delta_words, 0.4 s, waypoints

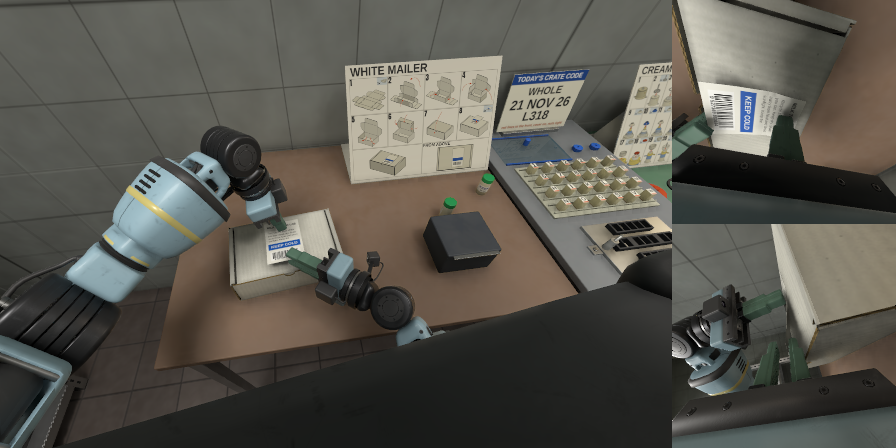R -81 476 289, -86 7 51, 6 100 -3, 15. L -122 482 377, 21 98 6, -26 0 97, 0. Base. Head -15 52. Camera 1370, 0 79 62, 100 0 0

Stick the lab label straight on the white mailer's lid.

R right 37 up 8 near 35 open 12 L up 4 near 2 tipnear 1 open 28 B500500500
